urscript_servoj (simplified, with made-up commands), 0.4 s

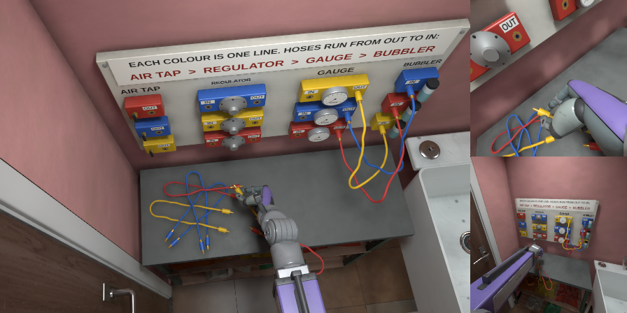R joints 4 79 5 17 -34 65, 691 22 122, 46 68 -57, 57 -72 -40, 0, tips 16 39 121, 16 63 122, 7 32 70, -8 29 64, -17 31 56. Torso joints 687. Base. Camera 327 128 1277, 38 -9 -92, -24 -97 0
servoj([0.0782, 1.3713, 0.005, 0.3006, -0.6017, 1.1262])
rq_move(255)
set_thumb([0.016, 0.039, 0.121])
set_index([0.016, 0.063, 0.122])
set_middle([0.007, 0.032, 0.070])
set_ring([-0.008, 0.029, 0.064])
set_little([-0.017, 0.031, 0.056])
set_torso([0.687])
set_base([0.000, 0.000, 0.0000])

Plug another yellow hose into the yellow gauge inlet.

servoj([0.1323, 1.4707, 0.007, 0.5380, -0.7866, 1.2018])
set_thumb([0.020, 0.063, 0.109])
set_index([0.021, 0.037, 0.113])
set_ring([-0.008, 0.029, 0.063])
set_little([-0.017, 0.031, 0.057])
set_base([0.000, 0.000, -0.0002])
